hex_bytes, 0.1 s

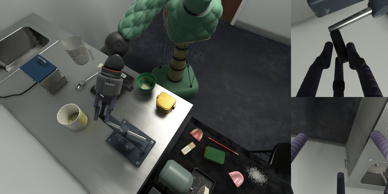R -185 349 962, 0 100 0, 15 0 -99, 102. L -169 482 189, -30 66 -69, 92 1 -39, 26. Camera 1648, -3 88 48, 100 3 0

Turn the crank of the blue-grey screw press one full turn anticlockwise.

8037FC7FF8008008000007E380F81F800800800FFF
